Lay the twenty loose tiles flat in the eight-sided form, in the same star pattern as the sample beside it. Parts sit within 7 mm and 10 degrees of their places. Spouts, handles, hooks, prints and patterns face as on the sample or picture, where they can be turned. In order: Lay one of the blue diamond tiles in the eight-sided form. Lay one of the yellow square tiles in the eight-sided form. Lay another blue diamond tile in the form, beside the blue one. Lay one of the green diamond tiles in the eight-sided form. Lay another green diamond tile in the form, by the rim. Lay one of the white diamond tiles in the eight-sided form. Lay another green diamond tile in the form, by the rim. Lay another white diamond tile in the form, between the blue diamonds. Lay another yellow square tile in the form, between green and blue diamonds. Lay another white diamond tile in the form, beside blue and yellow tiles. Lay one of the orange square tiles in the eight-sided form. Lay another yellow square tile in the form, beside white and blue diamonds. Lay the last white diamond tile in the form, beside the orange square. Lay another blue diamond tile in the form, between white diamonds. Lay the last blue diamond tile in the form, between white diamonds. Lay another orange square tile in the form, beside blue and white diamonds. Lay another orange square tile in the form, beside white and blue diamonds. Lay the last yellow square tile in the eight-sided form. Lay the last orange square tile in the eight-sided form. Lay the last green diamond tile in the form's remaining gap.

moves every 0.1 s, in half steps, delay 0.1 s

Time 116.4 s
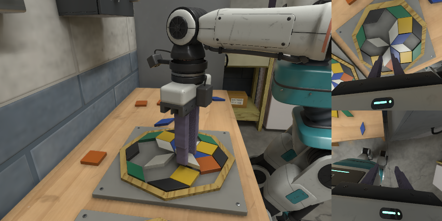C523 R610511491500600500538500593060e649455554 L515570347500600500550500586032e578505307

L500510500
L500508500
L502504501500500500505
L503502499
hold
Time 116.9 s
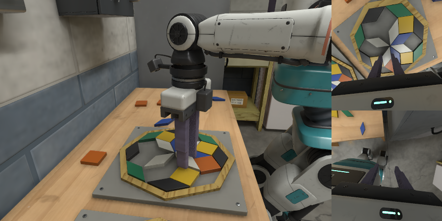C523 R610511491500600500538500593060e649455554 L515572347500600500550500586032e578505307

hold
hold
hold
L501486503
L503474511
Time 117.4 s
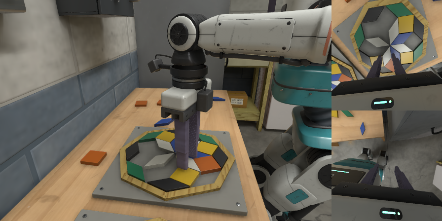C523 R610511491500600500538500593060e649455554 L515572347500600500550500586037e578505307

L510472534500502500503
L520476561500506500505
L526482582500508500500
L533492594500506500509
L534498599500506500500
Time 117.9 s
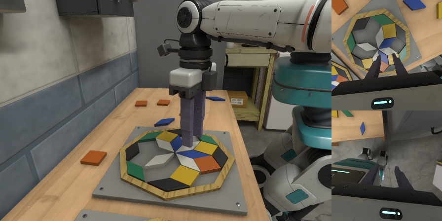C523 R610511491500600500538500593060e649455554 L520566361500600500554500584046e574504308

L533500601500508500500
L533500601501508498500
L533500601501506498500e430478544
L535500602503506499500
L533498601502508501500
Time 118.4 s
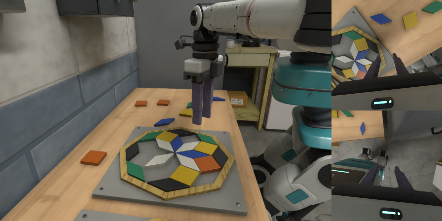C523 R610511491500600500538500593060e649455554 L529566389500600499559501581046e556500317

L534500599501508498500
L533500601501508498500
L533500601503508499500e432480595
L533500601502508501500e439478599
L533500601502506501500e448480608
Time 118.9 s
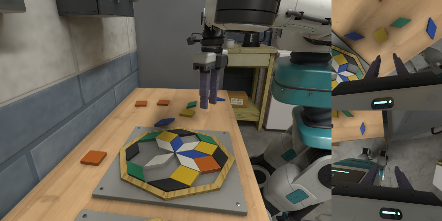C523 R610511491500600500538500593060e649455554 L538566416500600499565501576046e535494339

L533500601503506499500
L533500601501508498500
L534500599501508498500
L534504599502508501500
L534510596502508501500
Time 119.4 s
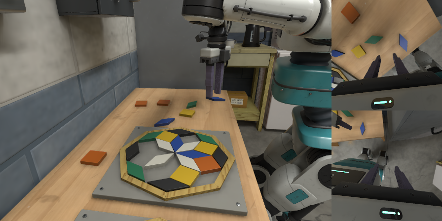C523 R610511491500600500538500593060e649455554 L547566444500600499570500572046e524491370

L528524582503508499500
L519536562503508499500e504512568
L509536536e502512536
L504526516502504501500
L502514504
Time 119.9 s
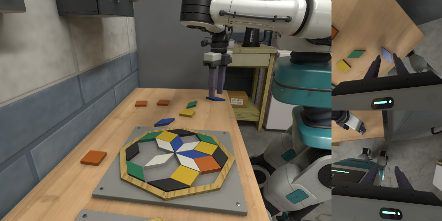C523 R610511491500600500538500593060e649455554 L553573461500600499574500567046e524493392

L500504500
hold
hold
L500506500
L498512499500500500494
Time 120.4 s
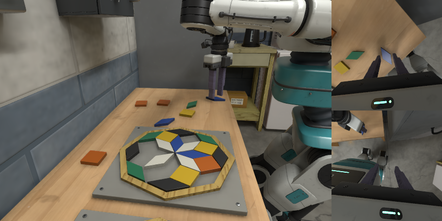C523 R610511491500600500538500593060e649455554 L553574461500600500575500567046e524494393

L498510499
L500506500
hold
hold
L500500500500500500490
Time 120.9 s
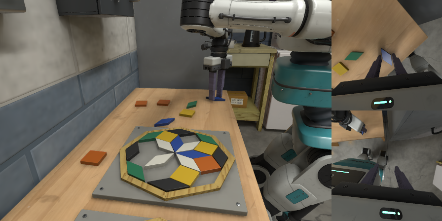C523 R610511491500600500538500593060e649455554 L553576461500600500575500567040e524496393

hold
hold
hold
L500486500
L499470495500502500500
L489456475500510500500
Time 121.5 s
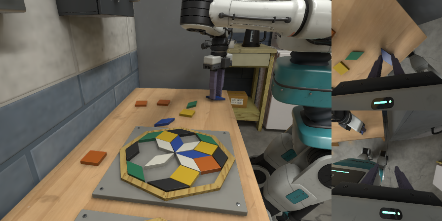C523 R610511491500600500538500593060e649455554 L553574461500600500575500566032e524495393

L479452453500520500500
L471462427500526500500
L463476409500528500500
L460490398498530499500
L459496397498530499500
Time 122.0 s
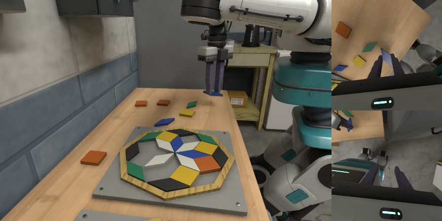C523 R610511491500600500538500593060e649455554 L546565443500600501587500549032e524491374

L459500397498530499500
L459500397498530499500
L459500397498530499500e551510391
L458500398499530502500e559506400
L458500398499530502500
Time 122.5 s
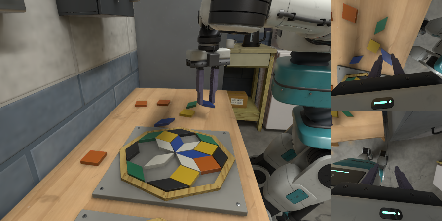C523 R610511491500600500538500593060e649455554 L534565415500600501597499523032e533494342

L459500397498530499500
L459500397498530499500
L458500398499530502500
L458500398499530502500
L459500397497530501500
